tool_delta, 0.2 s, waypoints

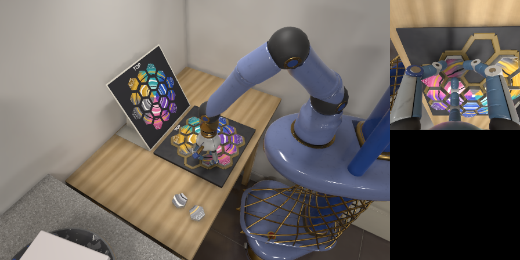R 43 852 630, 1 100 1, -48 0 88, 37, tips 0 -26 146, 23 13 146, -23 13 146. Base. Camera 892, -1 74 67, 100 1 0

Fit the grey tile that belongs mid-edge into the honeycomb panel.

R500500493500500500509t500495501i504503501m497502500 B500500500
